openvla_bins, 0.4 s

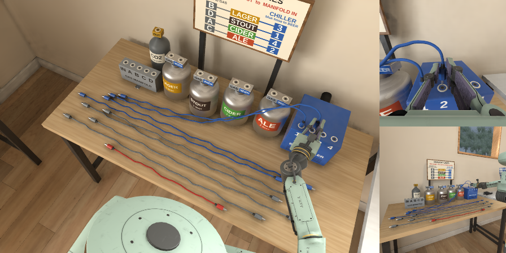R 484 -9 1117, 56 -68 47, 83 49 -28, 15. Base. Camera 1950, 1 -52 -85

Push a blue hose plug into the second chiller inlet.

126 131 130 131 132 126 0 128 128 128
